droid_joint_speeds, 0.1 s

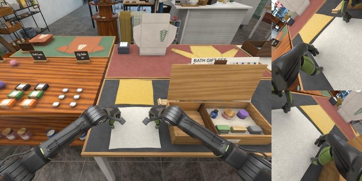R joints 35 31 -54 104 22 -70 41, 495 -103 37, 1 0 -100, 97 26 1, 50, tips 15 14 124, 24 80 126, 6 79 125, -10 40 66, -21 39 59. L joints 32 31 -49 104 23 -70 37, 496 114 36, 0 -1 -100, -97 26 0, 50, tips 15 -14 125, 24 -79 126, 7 -79 125, -10 -40 66, -21 -39 60. Torso joints 464. Base. Head 0 43. Camera 106 0 638, 73 0 -68, 0 -100 0

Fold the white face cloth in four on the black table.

[-0.05, -0.02, -0.02, -0.09, -0.06, 0.11, 0.00, 0.47, 0.000, 0.000, 0.000, 0.000, 0.000, 0.000, 0.000, 0.000, 0.000, 0.000, 0.000, 0.000, 0.000, 0.000, 0.000, -0.04, -0.02, -0.02, -0.08, -0.05, 0.09, 0.00, 0.48, 0.000, 0.000, 0.000, 0.000, 0.000, 0.000, 0.000, 0.000, 0.000, 0.000, 0.000, 0.000, 0.000, 0.000, 0.000, 0.000, 0.000, 0.000, 0.00, 0.00, 0.00]
